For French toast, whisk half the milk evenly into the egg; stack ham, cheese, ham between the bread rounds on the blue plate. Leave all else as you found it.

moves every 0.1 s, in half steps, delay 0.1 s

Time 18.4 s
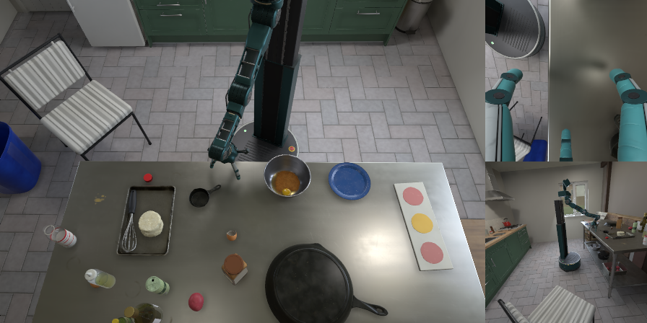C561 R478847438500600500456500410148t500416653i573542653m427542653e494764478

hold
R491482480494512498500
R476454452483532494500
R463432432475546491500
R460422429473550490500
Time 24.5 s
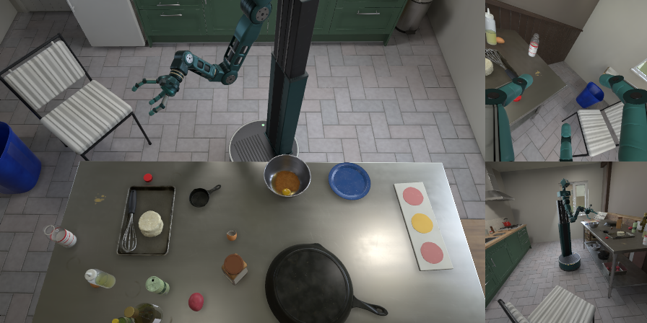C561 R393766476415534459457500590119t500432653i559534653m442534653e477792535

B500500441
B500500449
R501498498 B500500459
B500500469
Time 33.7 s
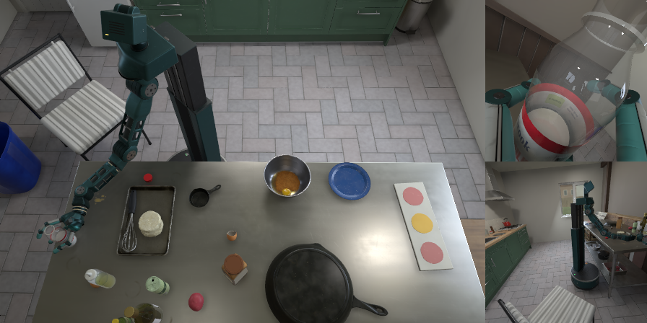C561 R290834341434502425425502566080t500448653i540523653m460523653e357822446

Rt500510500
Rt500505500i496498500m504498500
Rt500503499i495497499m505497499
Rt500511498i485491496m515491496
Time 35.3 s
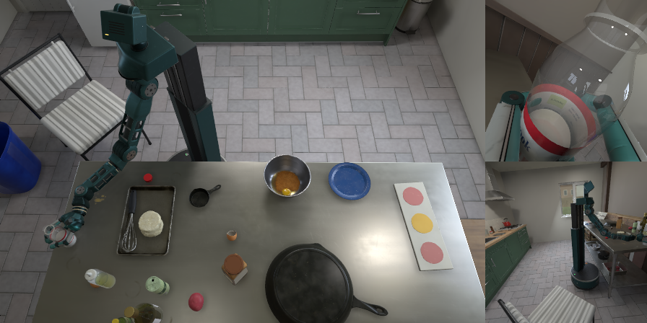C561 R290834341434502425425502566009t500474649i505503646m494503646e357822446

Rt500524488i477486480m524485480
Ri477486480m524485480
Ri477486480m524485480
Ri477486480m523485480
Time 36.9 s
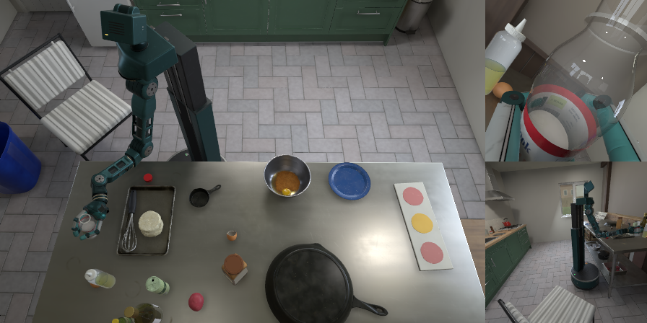C561 R332814343461486409411478541008t500475648i505503645m494503646e372833457

R613480505502476520500t500525487i479485482m522484480
R611480504502478520500i479485482m522483480
R613482505500478519500i479485482m522483480
R613482505500476519500i480484482m522483480
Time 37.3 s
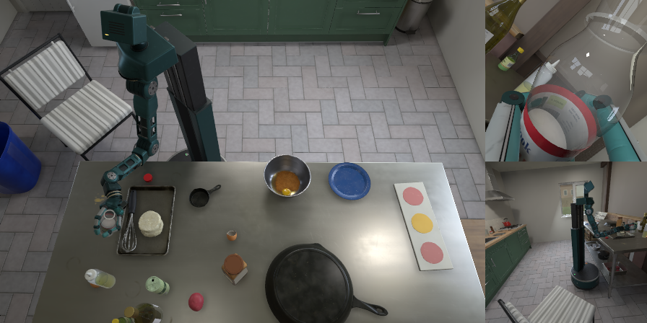C561 R355810344479482404410465527008t500475648i505503645m494503646e378835460

R612484507501476517500i480484482m521483480
R612486507501478517500i480484482m521483480
R613488508501478517500i480484483m521483481
R613490508501478517500i480484483m521483481
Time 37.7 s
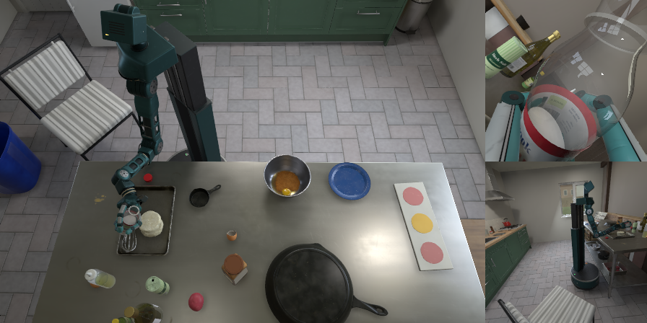C561 R379807345496480402412454512008t500475648i505503645m494503646e383836461

R612490510501476517500i480484483m521483481
R614492511501476517500i480484483m521483481
R614492511501478517500i481484483m521483481
R613494512502478515500i481484483m521483481
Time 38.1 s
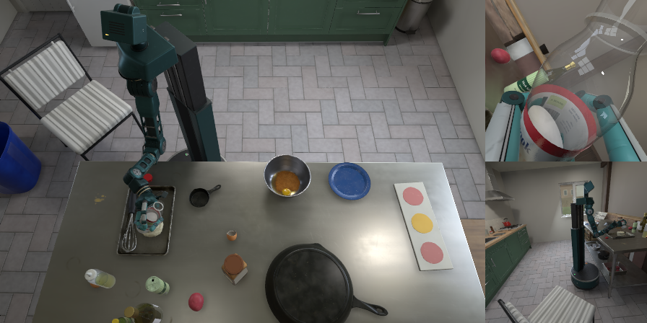C561 R403805347515481403418443499008t500475648i505503645m494503646e387837461

R613494512500478514500i481484483m521483481
R614498515500478514500i481484483m521483481
R614500515502478515500i481484484m521482482
R612500517502480515500i481484484m520482482
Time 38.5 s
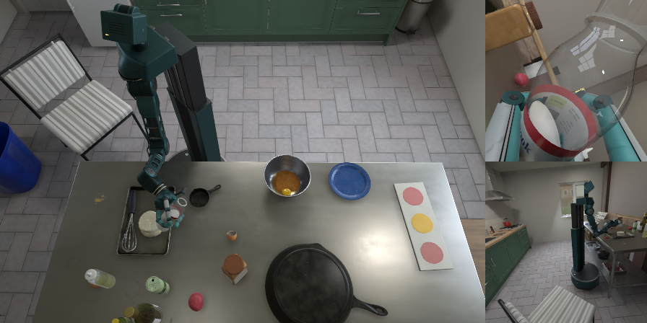C561 R427805350531484406425435487008t500475648i505503645m494503646e392836459

R612500517500480514500t500525486i481484484m520482481
R612502517501480513500i481484484m520482481
R613502520501480513500i481484484m520482481
R612506521503480514500t500525487i482484484m520482481
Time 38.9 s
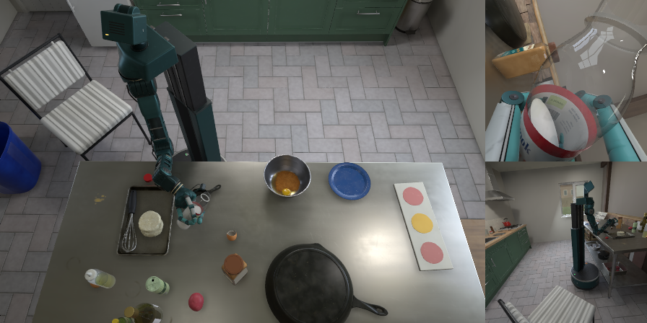C561 R451805353545488411434428477008t500476648i505503645m494503646e399834455

R611506523503480514500i482484484m520482481
R611506523503482514500i482484484m520482481
R612506526503484514500i482484484m520482481
R611508527503484514500i482484484m520482481
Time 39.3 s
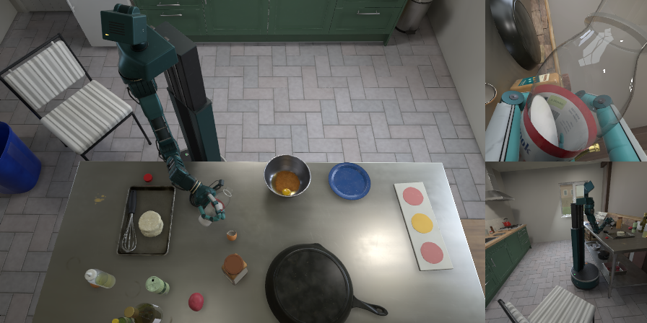C561 R475807358557494418445423468008t500476648i505503645m494503646e407831451

R612510528503484514500i482484485m520482482
R609512529503484514500i482484485m520482482
R610512532505484515500i482484485m520482482
R609514534504484517500i482484485m520482482
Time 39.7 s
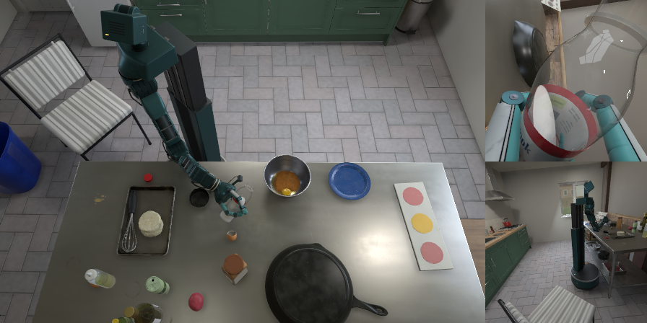C561 R498810364566501424456419461008t500476648i505503645m494503646e418827448

R600512533504486517500i483484485m520482482
R564508522i483484485m520481482
Ri483484485m520481482
R499500502i483484485m519481481
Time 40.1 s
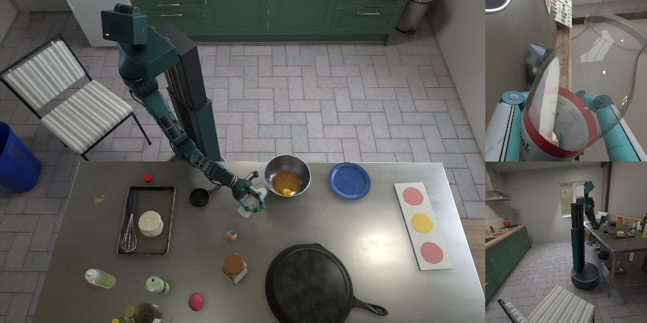C561 R516813369571508430466417456008t500476648i505503646m494503646e428821446

Ri483484485m519481481
Ri483483485m519481481
R500498500501500503500i483483485m519481481
R505498503497500508500i483483485m519481481
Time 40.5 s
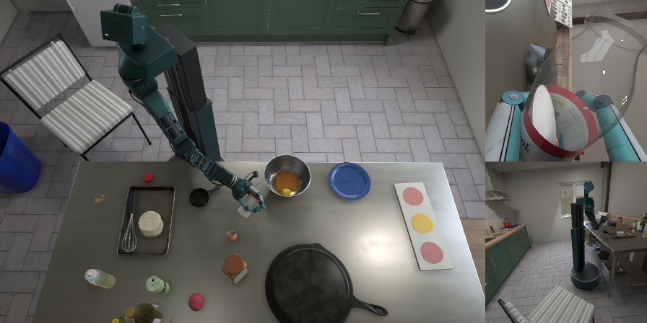C561 R515813369571508430466417456008t500476648i505503646m494503646e428821446

R512496510491498514500i483483485m519481481
R517498518485498519500i484483486m519481482
R520496520482500522500i484483486m519481482
R526498526480500520500i484483486m519481482
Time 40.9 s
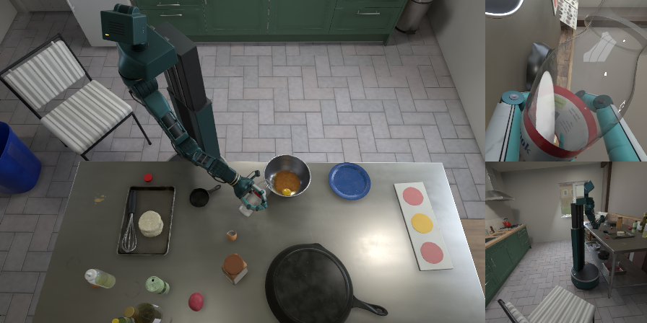C561 R518813371570510430475411462008t500476648i505503646m494503646e431820447

R534500533480500520500i484483486m519481482
R539504539483502520500t500525486i484483486m519481482
R541504540483502520500i484483486m519481482
R532504532485500516500t500524489i474485477m527485477
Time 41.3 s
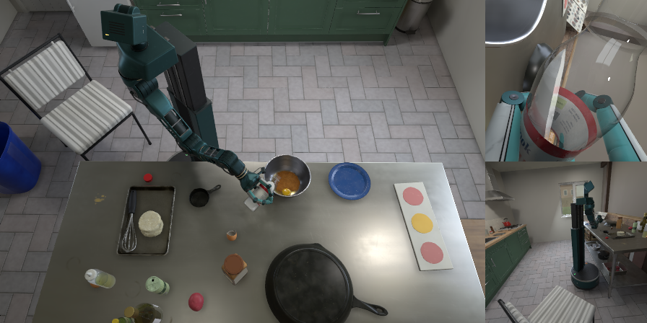C561 R525813378569510428488404475008t500476647i505503646m494503646e436819451

R515500517491500511500
R504496505496500507500
R499496502497500505500
hold
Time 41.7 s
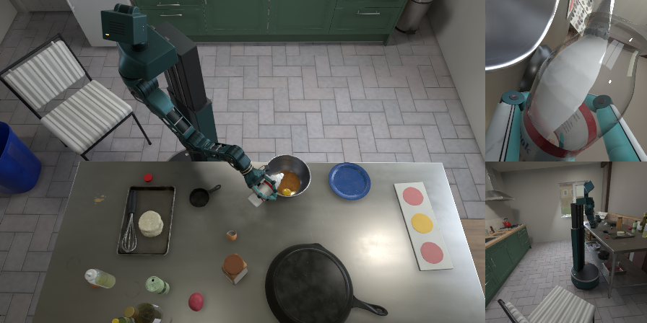C561 R528813381568510427495402482008t500475648i505503645m495503646e439818454

R499496502498500503500
R500496500498500503500
R500496500497500505500
R500498500497500505500
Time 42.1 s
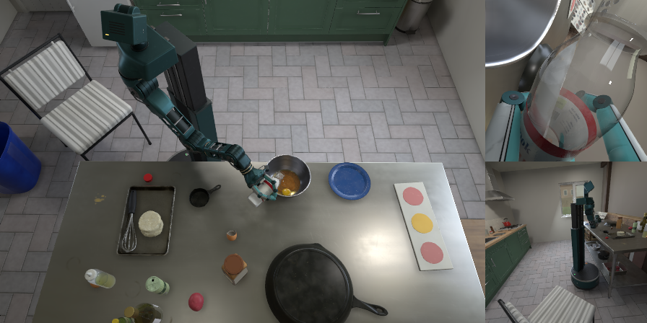C561 R528813381568510427497401484008t500475648i505503645m495503646e439818454

R501496503
R501496503498500503500
R499496502495500504500
R499496502
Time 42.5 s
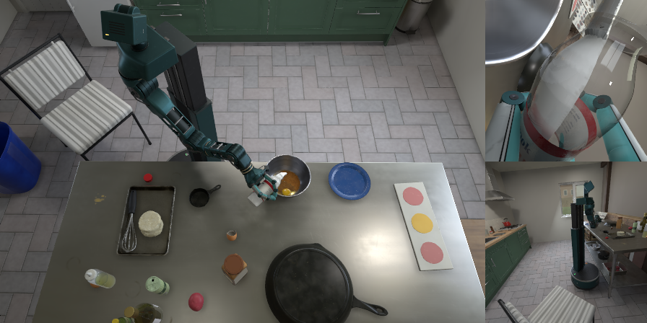C561 R529812381567510427500401486008t500475648i505503645m495503646e440818454

R499496502498500503500
R502496501497500505500
R502496501
R501496503498500503500
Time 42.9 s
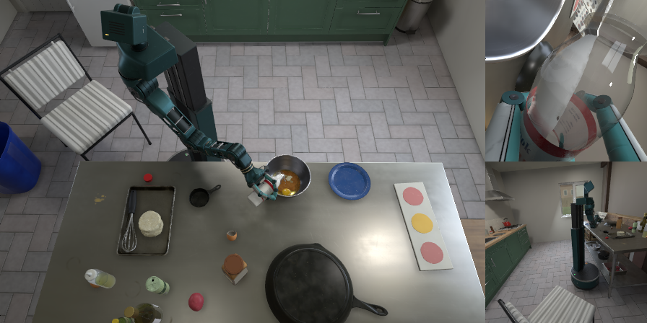C561 R529812381567510427503401489008t500475648i505503645m495503646e440817454

R499496502498500503500
R500496500497500505500
R500496500497500505500
R499494502497500505500
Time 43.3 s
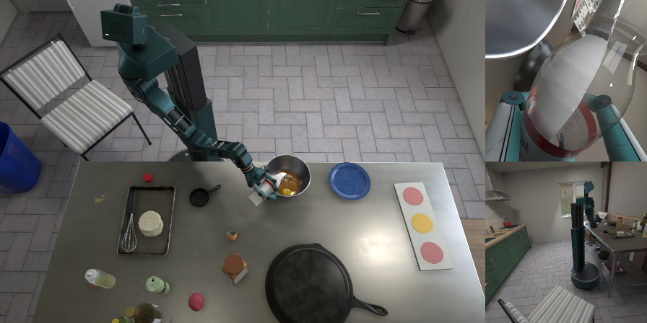C561 R529811381567510426505401491008t500475648i505503645m495503646e441817455

R499494502
R499494502498500503500
hold
hold
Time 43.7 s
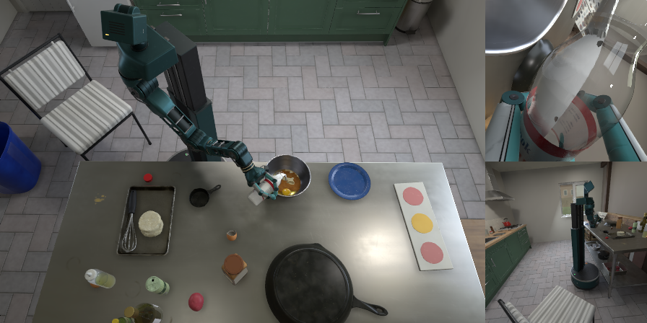C561 R529811382567510426508401493008t500475648i505503645m495503646e442817455

hold
hold
hold
hold
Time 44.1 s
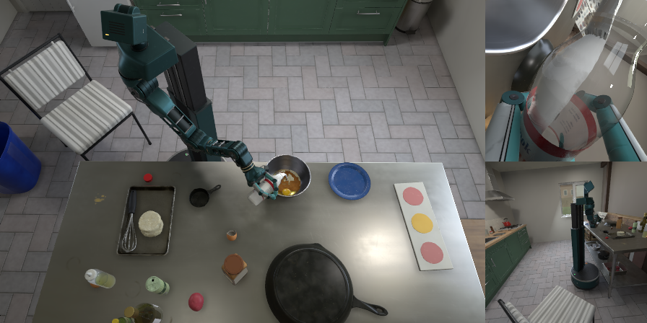C561 R529810382567510426508401493008t500475648i505503645m495503646e442817455

R500500500
hold
hold
hold
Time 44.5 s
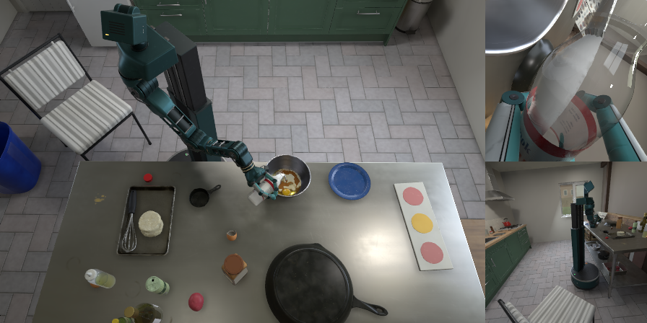C561 R529811382567510426508401493008t500475648i505503645m495503646e442817455

hold
hold
hold
hold
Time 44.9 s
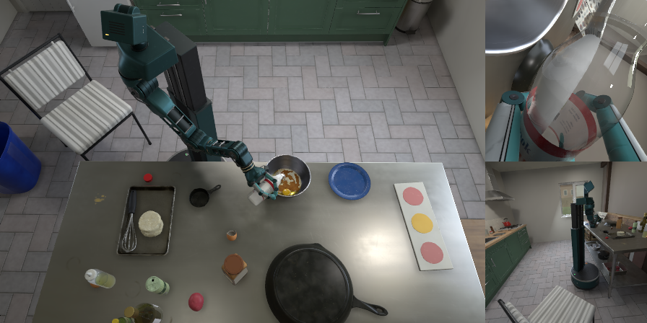C561 R529811382567510426508401493008t500475648i505503645m495503646e442817455

hold
hold
hold
hold
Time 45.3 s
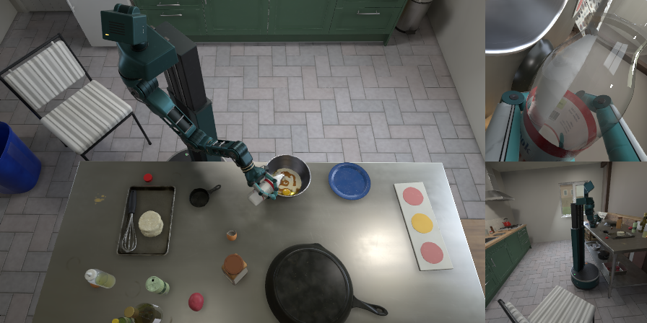C561 R529811382567510426508401493008t500475648i505503645m495503646e442817455

hold
hold
hold
R498502499503500495500
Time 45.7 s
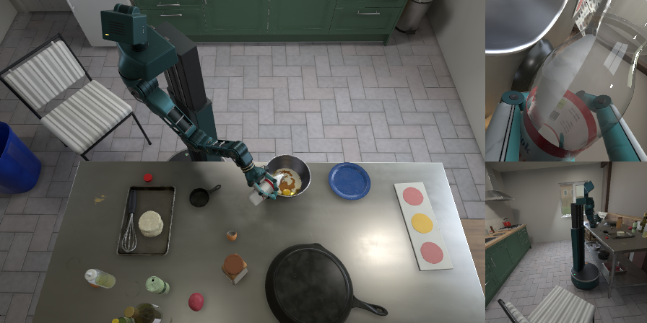C561 R529811382567510426508401493008t500475648i505503645m495503646e442817455

R497510498511500486500
R492514495520500480500
R488512490524500477500
R476504478522500476500
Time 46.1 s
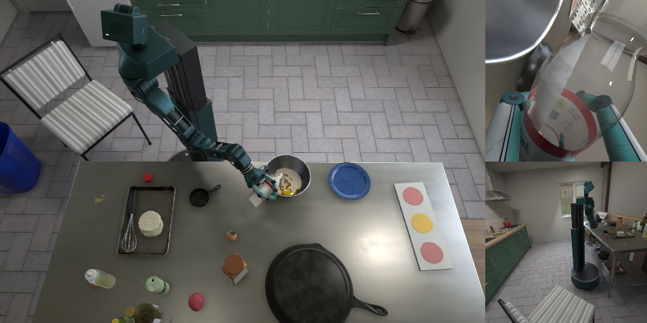C561 R528813381568510427497401484008t500475648i505503645m495503646e440818454

R460498463522500476500
R452494456525500476500
R457494459525500476500
R472496473517500480500
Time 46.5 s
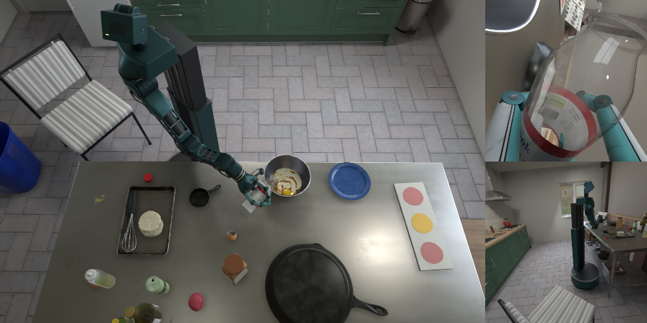C561 R520813373569510429480408467008t500475648i505503645m495503646e434820450

R486498489
hold
hold
hold
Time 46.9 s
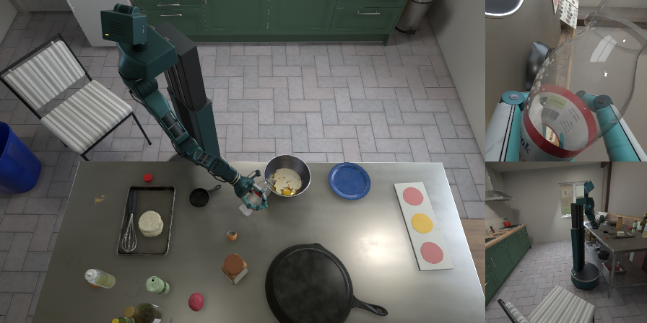C561 R518812371570509429474411463008t500475648i505503645m495503646e431820447

R500500500
hold
hold
hold
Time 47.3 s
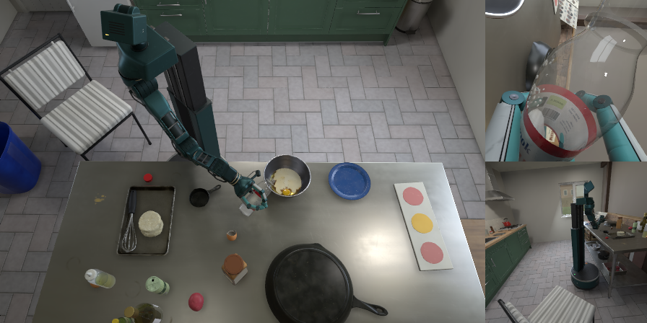C561 R518812371570509429474411463008t500475648i505503645m495503646e431820447

hold
hold
hold
hold
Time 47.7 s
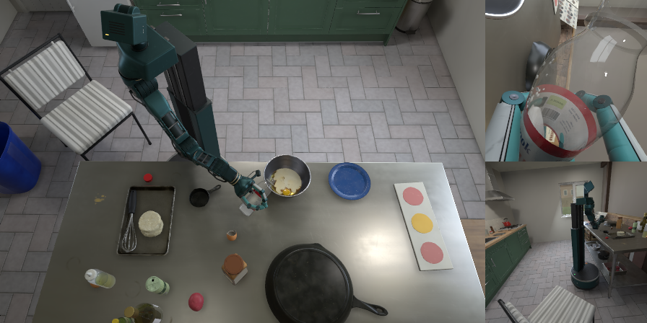C561 R518812371570509429474411463008t500475648i505503645m495503646e431820447

hold
hold
hold
hold
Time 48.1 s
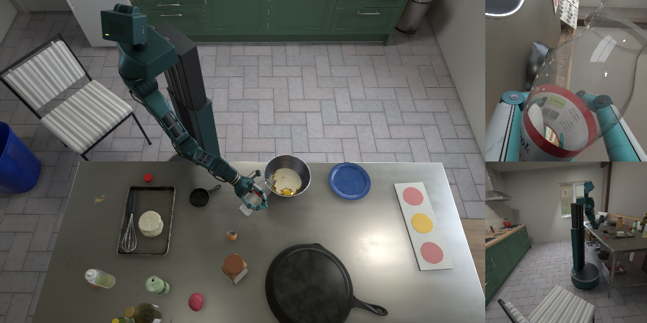C561 R518812371570509429474411463008t500475648i505503645m495503646e431820447

hold
hold
hold
hold
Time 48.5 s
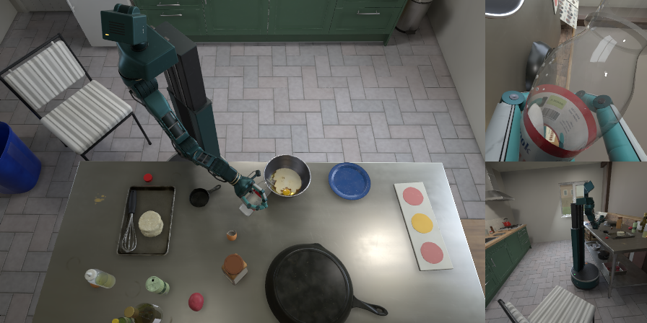C561 R518812371570509429474411463008t500475648i505503645m495503646e431820447

hold
hold
hold
hold
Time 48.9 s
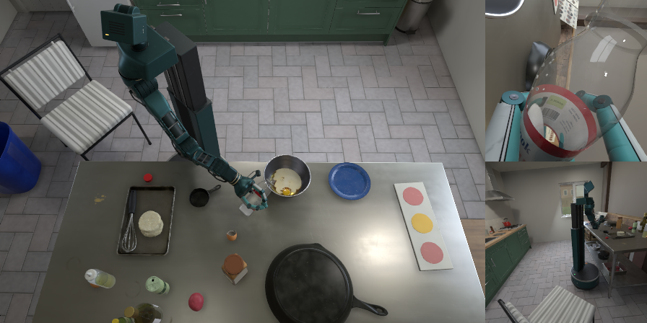C561 R518812371570509429474411463008t500475648i505503645m495503646e431820447

hold
hold
hold
hold
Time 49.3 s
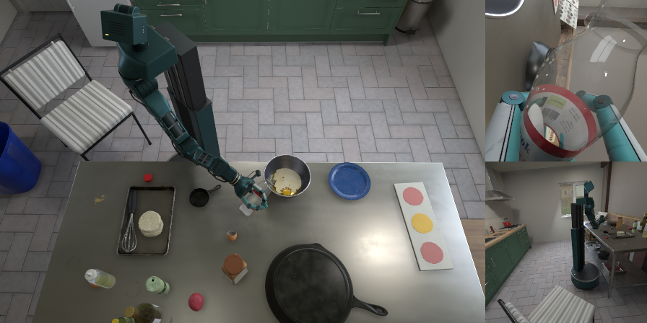C561 R518812371570509429474411463008t500475648i505503645m495503646e431820447

hold
hold
hold
hold
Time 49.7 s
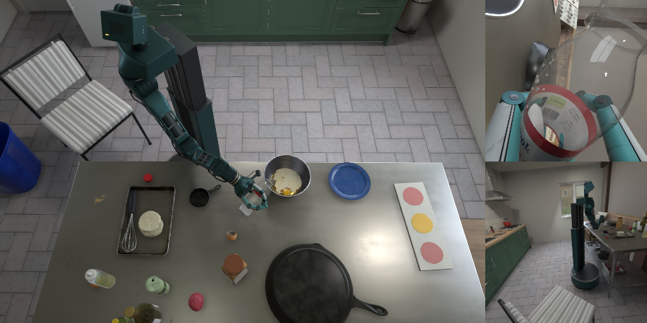C561 R518812371570509429474411463008t500475648i505503645m495503646e431820447

hold
hold
hold
hold
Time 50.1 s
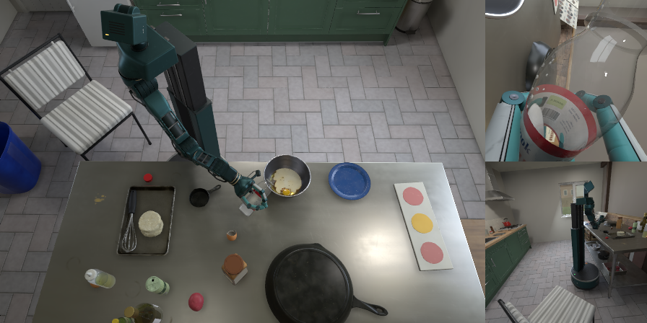C561 R518812371570509429474411463008t500475648i505503645m495503646e431820447

hold
hold
hold
hold
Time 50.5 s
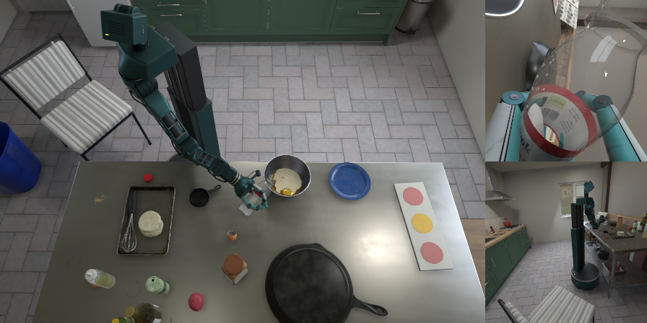C561 R518812371570509429474411463008t500475648i505503645m495503646e431820447

hold
hold
hold
hold
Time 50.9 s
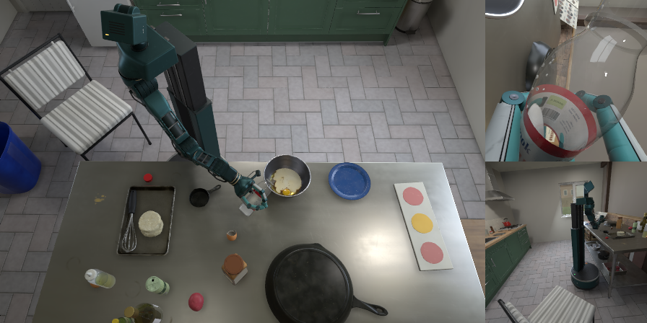C561 R518812371570509429474411463008t500475648i505503645m495503646e431820447

hold
hold
hold
hold
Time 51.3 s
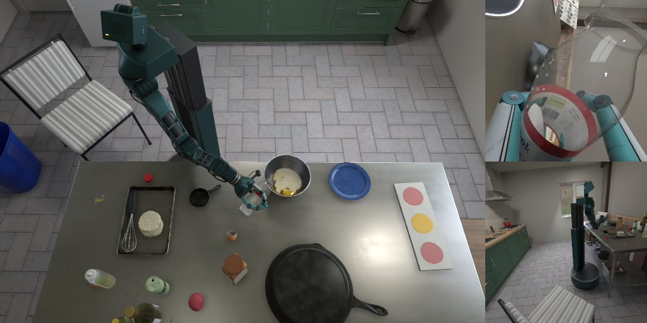C561 R518812371570509429474411463008t500475648i505503645m495503646e431820447

hold
hold
hold
hold
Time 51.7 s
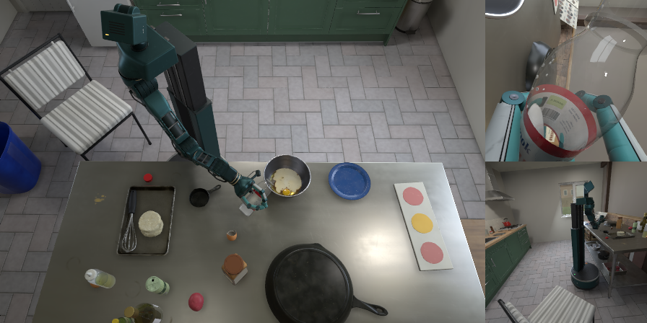C561 R518812371570509429474411463008t500475648i505503645m495503646e431820447

hold
hold
hold
hold
